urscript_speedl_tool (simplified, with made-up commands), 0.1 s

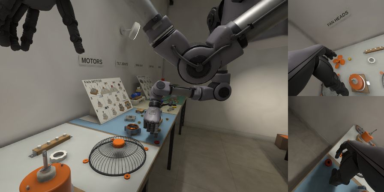R 70 326 636, 0 100 0, -20 0 -98, 18, tips 16 24 108, 23 71 109, 5 43 73, -11 40 65, -27 38 59. L -195 -34 296, 0 100 0, 100 0 5, 96, tips 15 12 123, 26 -105 124, 5 -106 125, -16 -106 122, -40 -102 103. Base. Camera 360, 1 20 98, 100 -5 0

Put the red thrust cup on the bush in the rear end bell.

right: speedl(in_tool([0.000, 0.000, 0.000, 0.00, 0.00, 0.00]), a=5)
right: rq_move(203)
right: set_thumb([0.000, -0.046, 0.017])
right: set_index([0.009, 0.038, 0.020])
right: set_middle([0.000, -0.002, 0.014])
right: set_ring([0.000, 0.003, 0.015])
right: set_little([0.000, 0.000, 0.018])
left: speedl(in_tool([0.000, 0.000, 0.000, 0.00, 0.00, 0.00]), a=5)
left: rq_move(0)
left: set_thumb([0.000, 0.000, 0.000])
left: set_index([0.000, 0.000, 0.000])
left: set_middle([0.000, 0.000, 0.000])
left: set_ring([0.000, 0.000, 0.000])
left: set_little([0.000, 0.000, 0.000])
set_base([0.000, 0.000, 0.00])
